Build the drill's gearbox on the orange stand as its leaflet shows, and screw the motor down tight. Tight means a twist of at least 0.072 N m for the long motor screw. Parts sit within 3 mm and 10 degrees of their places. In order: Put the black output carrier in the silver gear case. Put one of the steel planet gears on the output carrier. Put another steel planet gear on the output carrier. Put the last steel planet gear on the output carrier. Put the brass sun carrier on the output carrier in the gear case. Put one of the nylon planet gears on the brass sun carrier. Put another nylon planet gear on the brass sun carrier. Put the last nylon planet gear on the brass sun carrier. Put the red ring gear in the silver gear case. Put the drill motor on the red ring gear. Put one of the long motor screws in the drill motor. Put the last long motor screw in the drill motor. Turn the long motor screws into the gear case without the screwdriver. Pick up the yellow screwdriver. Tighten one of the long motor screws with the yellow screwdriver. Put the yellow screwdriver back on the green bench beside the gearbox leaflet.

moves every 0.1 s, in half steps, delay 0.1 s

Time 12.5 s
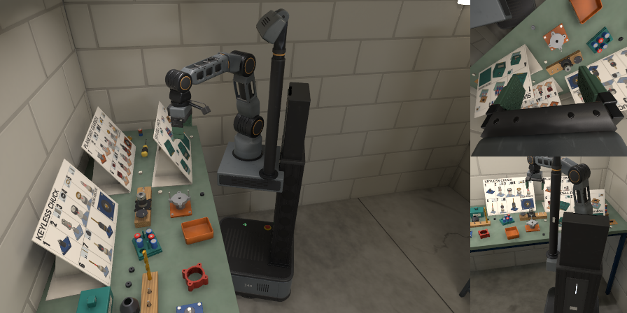C532 R452643514500600500484500401094e507595580

hold
R500494500
R500480500e500482500
R500464500e500464500
R500450500e500454500
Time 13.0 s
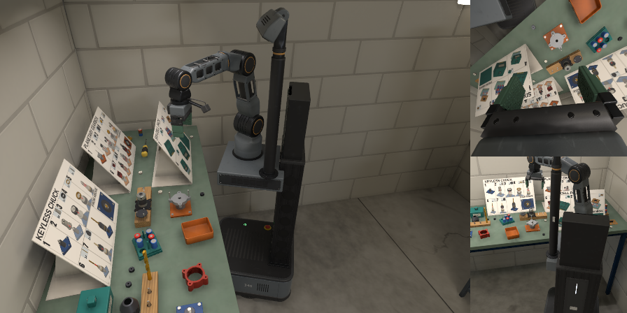C532 R452640514500600500484500401094e506594580

R500450500e500456500
R500454500e500458500
R500468500e500458500
Re500472500
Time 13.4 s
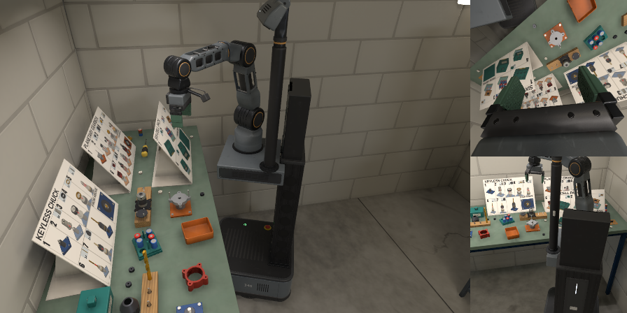C532 R452630514500600500484500401094e506585580

hold
hold
hold
hold
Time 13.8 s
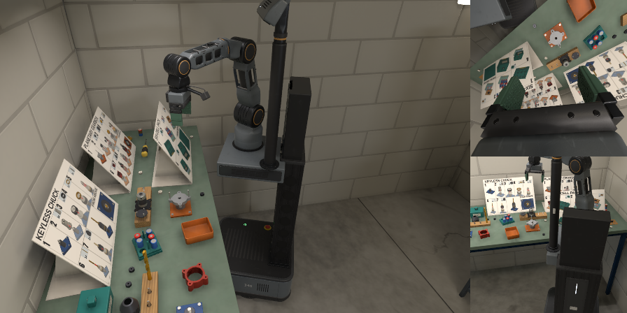C532 R452630514500600500484500401094e506581580

R490520495500498500500
R477544486500494500468
R462572475500490500500
R449590466500488500500
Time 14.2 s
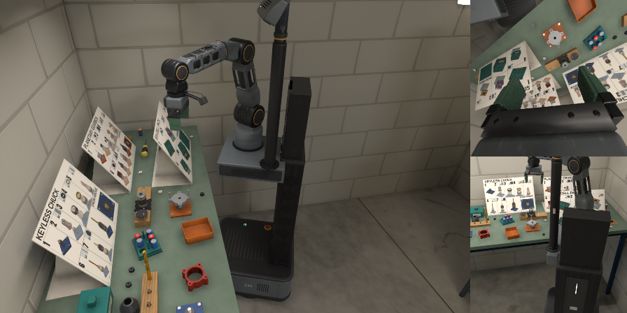C532 R448638511500600500488500401094e503583576

R443604462500488500500
R441610460500486500500
R441612460498484502500
R439612460498486502500
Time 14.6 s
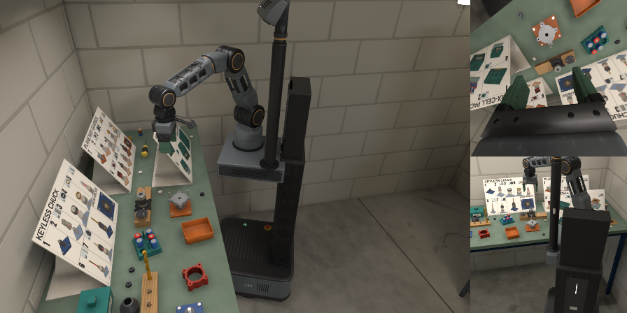C532 R437657504501600501497501400072e494587567

R439612462500486500500
R439614460500486500500
R439614460498484502500
R441612460498484502500
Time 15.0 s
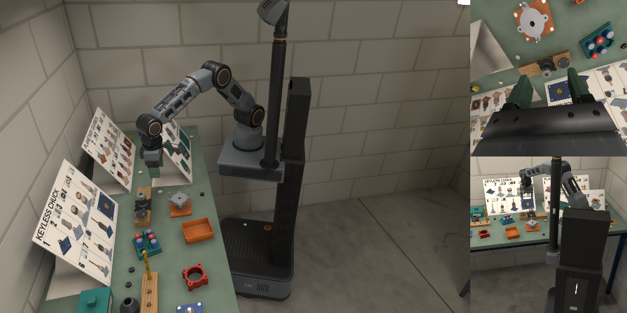C532 R425681496501600501507501400062e481599555

R441608462498486500500
R445600464498488500500
R456584471498490502500
R464568479500492502500
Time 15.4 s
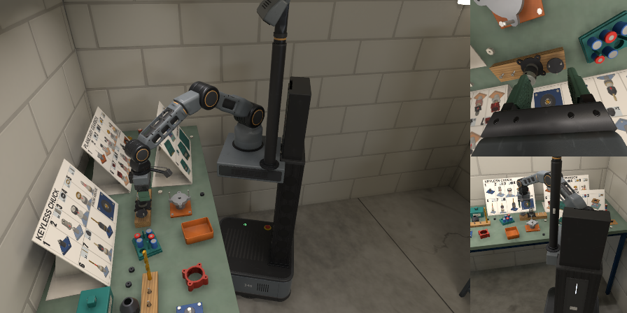C532 R414703489501600500516500401062e470617545

R475546484500494502500
R483528489
R492514495498498500500
hold
